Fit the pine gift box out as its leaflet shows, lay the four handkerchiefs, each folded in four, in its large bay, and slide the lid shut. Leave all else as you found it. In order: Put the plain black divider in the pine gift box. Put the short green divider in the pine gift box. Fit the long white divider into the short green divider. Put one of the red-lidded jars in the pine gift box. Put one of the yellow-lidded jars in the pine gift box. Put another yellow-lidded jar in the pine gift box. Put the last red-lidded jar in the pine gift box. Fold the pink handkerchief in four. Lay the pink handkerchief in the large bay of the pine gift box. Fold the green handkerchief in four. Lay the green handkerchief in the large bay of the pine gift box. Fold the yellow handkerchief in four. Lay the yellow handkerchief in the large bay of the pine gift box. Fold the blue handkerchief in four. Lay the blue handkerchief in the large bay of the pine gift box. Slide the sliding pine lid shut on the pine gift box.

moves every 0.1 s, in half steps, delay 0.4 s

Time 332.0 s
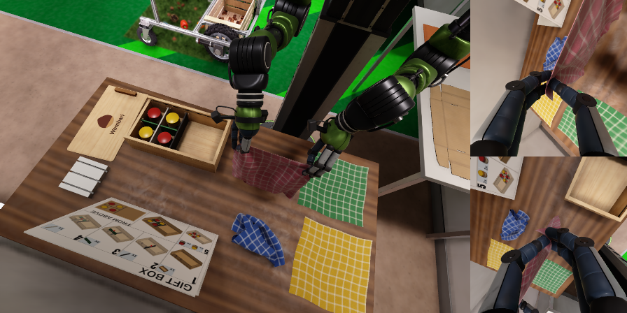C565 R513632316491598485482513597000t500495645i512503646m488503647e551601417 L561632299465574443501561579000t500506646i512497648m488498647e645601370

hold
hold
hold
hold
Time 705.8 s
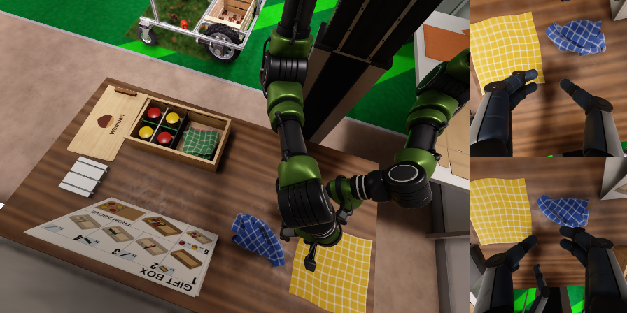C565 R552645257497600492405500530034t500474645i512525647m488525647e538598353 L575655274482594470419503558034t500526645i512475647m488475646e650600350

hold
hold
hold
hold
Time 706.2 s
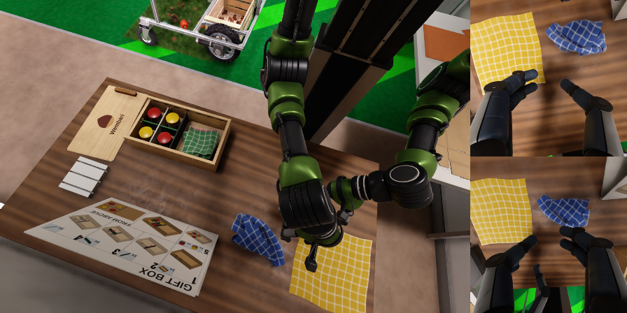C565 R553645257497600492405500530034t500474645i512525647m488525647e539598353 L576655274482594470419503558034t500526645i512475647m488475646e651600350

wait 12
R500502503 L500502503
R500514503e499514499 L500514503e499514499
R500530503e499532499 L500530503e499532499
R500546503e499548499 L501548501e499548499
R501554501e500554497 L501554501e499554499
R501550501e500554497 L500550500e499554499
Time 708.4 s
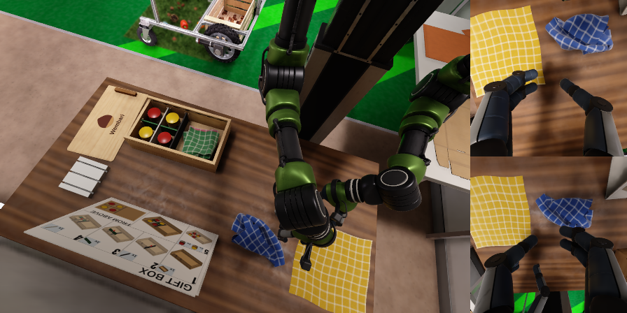C565 R553653257497600492405500530034t500474645i512525647m488525647e539604353 L576663274482594470419503558034t500526645i512475647m488475646e651607350

hold
R503502503500498500500t500502500i500498500m500498500 L506500500500496500500t500498500i500502500m500501500
R504504504499494501500t500509497i500493498m500493498 L511502497503492500500t500492498i500507498m500506499
R513508507497488503500t500504499i500497499m500497499 L524504494504484502500t500496499i500503499m500502500
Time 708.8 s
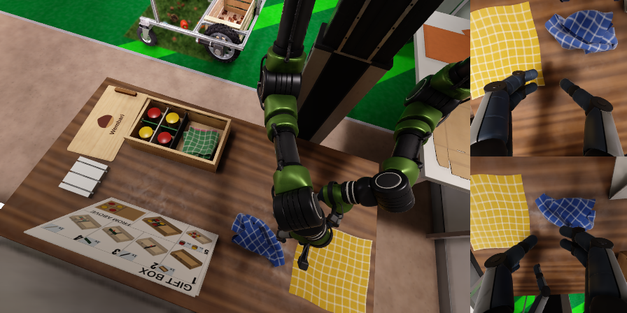C565 R553656257497600492405500530034t500474645i512525647m488525647e539610353 L575667274482594470419503558034t500526645i512475647m488475646e651612350

R520512512497482503500t500509497i500492498m500493498 L536504488507476502500t500490497i500508498m500508498
R526516516497476506500t500497502i500502501m500502501 L547506483510466502500t500503501i500498501m500499501
R531520518497472506500t500496502 L556506480511460503500
R534522518496470507500 L560508479513456505500
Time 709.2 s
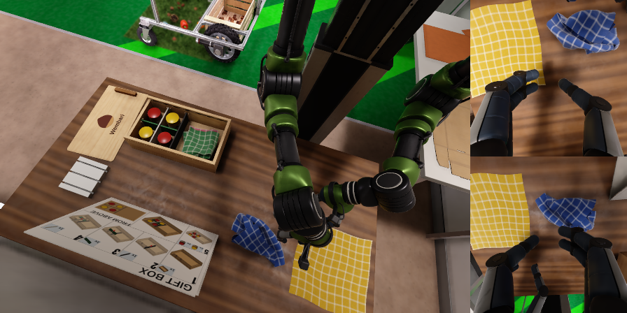C565 R553657257497600492404499528026t500478644i512521646m488521646e539609353 L577667274483594471417502556027t500522645i512478646m488478646e651612350

R535522516496468507500 L561508477513454505500
R535522516496468507500 L561508477514454503500m500499500
R534522518497468506500 L561506477513454502500
R534522518497468506500 L561508477513456502500
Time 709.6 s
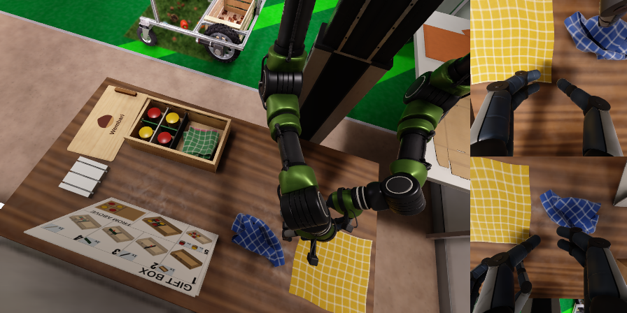C565 R557660259495599489401497515027t500478645i512521646m488521646e540610354 L584668271487595473408498539027t500523645i512479646m488478647e651611353

R534520518494468506500 L563508479513456502500
R532522516494468506500 L563508479513456502500
R534522518496468507500 L563508479513454502500
R531524518497468506500 L560510479511454503500
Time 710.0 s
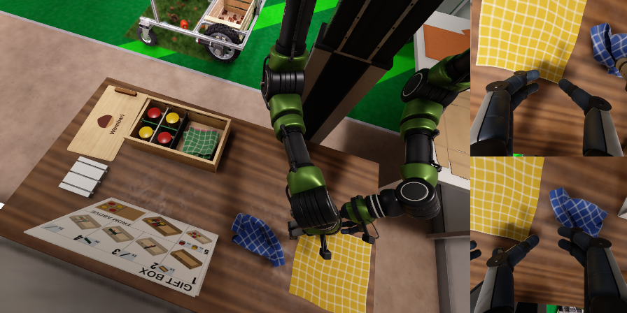C565 R563664262494599486400493497029t500476646i512522646m488522646e541610355 L595669267491597479401494513030t500524645i512478647m488477647e650611356

R532524516500466506500 L560514479511454503500
R529526516501466504500 L556518480510454502500
R529528513504464504500 L553520483508454500500
R528528512506464503500 L550522483507454499500
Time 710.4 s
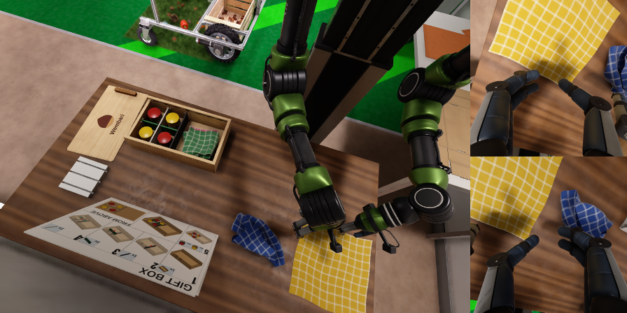C565 R569668264493598482403489479029t500476646i512522646m488522646e542610356 L605671263494599484401492487030t500524645i512478647m488477647e648611357

R528528512508462503500 L548524484507454499500
R527530513508462503500 L548526484507454499500
R527530513508462503500 L548524484507454499500
R527530513508464503500 L548526484507454499500
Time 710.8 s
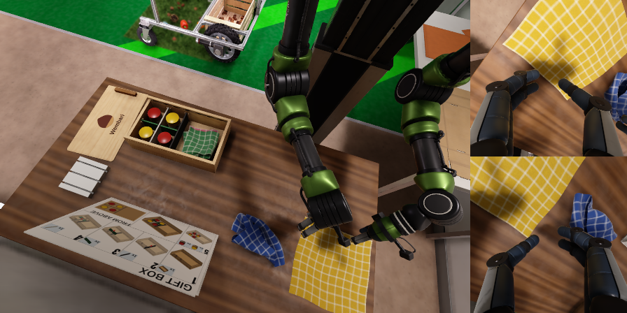C565 R574672266494598482409487460029t500476646i512522646m488522646e544610354 L614674259496599489408492461030t500524645i512478647m488477647e645611357

R528530512507464504500 L548524484506454500500
R525530512507464504500 L548526484507454502500
R524532510506464503500 L547526486508454500500
R521534510507464502500 L541530488507456499500
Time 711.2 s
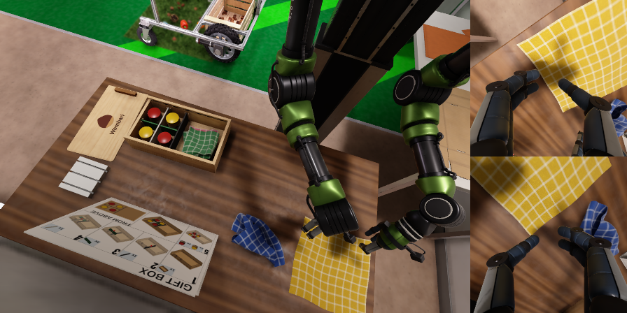C565 R578677268495599485421487441029t500476646i512522646m488522646e546608350 L623679257499600493422495438030t500524645i512478647m488477647e644611357

R518536508508468500500 L537534490507460499500
R515544507513478499500 L527544494504474499500
R510552504514488498500 L518550496501486499500
R506554503513496496500 L508552500
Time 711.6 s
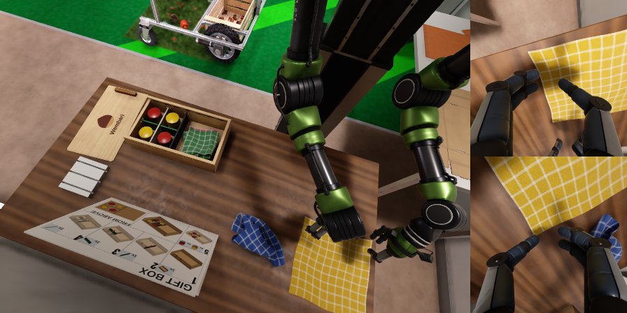C565 R583683270496599488435488425029t500476646i512522646m488522646e549606345 L631683254499600498441498420030t500524645i512478647m488477647e643611354

R501548501511500495500 L503546500
R500536503 L500536500
R498524504506500497500 L500524503
R498512504504500499500
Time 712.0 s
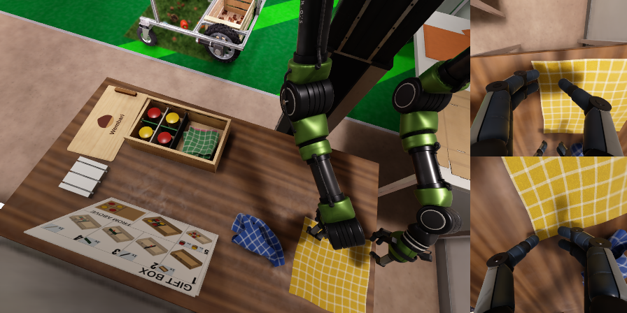C565 R585691271498600495445494417029t500476646i512522646m488522646e552603337 L635691252500600500453500412030t500524645i512478647m488477647e642612351

L498504504
hold
hold
hold
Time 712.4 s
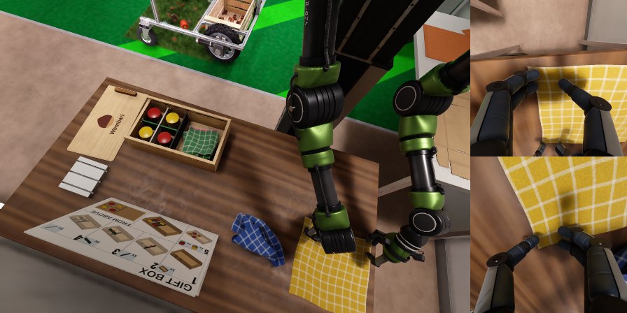C565 R585697271500600499444499417029t500476646i512522646m488522646e554598329 L636697252500600500453500412030t500524645i512478647m488477647e642612349

hold
hold
R497498503
hold
R497500503
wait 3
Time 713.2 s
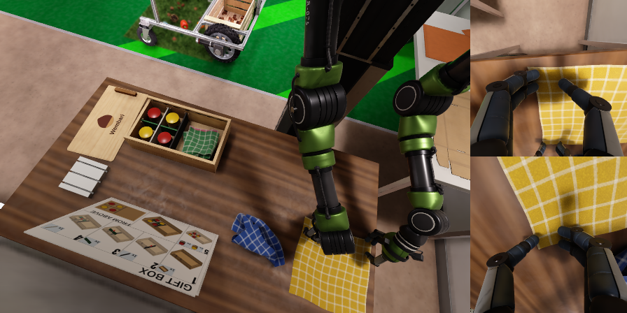C565 R585697271500600500444500417029t500476646i512522646m488522646e554597327 L635697252500600500453500412030t500524645i512478647m488477647e642612349

R499504499 L497504500
R497508497 L497510497
R497508497 L497510497
hold
hold
